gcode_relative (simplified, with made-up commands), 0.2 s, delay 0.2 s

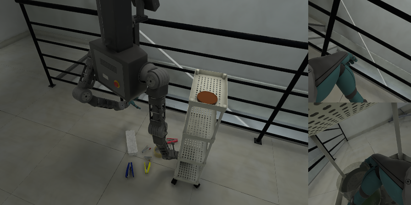R 276 -414 142, 83 8 -55, 9 -100 -1, 96, tips 15 -13 123, 21 104 124, 4 101 125, -13 101 121. L 274 148 335, 71 -50 -50, -57 -82 0, 96, tips 15 24 116, 21 -118 117, 4 -119 117, -13 -120 114. Base. Camera -630 -813 1491, 57 49 -66, 68 -74 3

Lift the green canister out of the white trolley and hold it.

T1 G91 G1 X0.0 Y0.0 Z0.0 A0.0 B0.0 C0.0 S79.9
T1 M100 (thumb) 0.4 19.1 4.1
T1 M100 (index) 0.0 -16.7 4.5
T1 M100 (middle) 0.8 8.1 0.3
T1 M100 (ring) -0.1 7.5 -0.3
